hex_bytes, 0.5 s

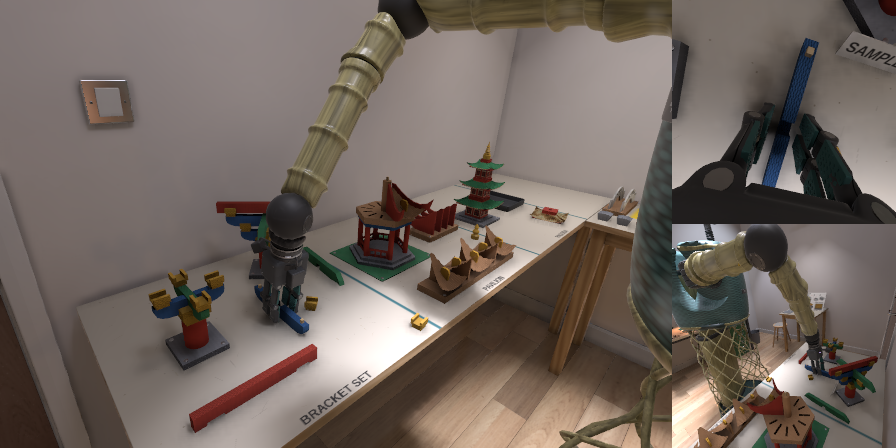R -109 476 671, -13 98 16, 76 -1 65, 36. Camera 502, 1 38 92, 100 -3 0

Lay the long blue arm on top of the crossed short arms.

808803769800800800E51
